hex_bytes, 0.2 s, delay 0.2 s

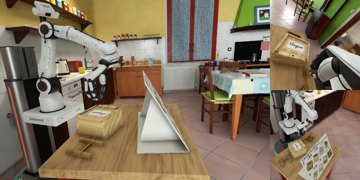R -235 235 873, -1 100 1, -73 0 -68, 4, tips 22 52 176, 33 76 178, 9 79 178, -14 60 80, -31 59 72. Base. Camera 1122, -1 23 97, 100 6 0

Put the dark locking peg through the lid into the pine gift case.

9F283D7308068067FEFFF800800800800800800800800800800800800800800800800800800
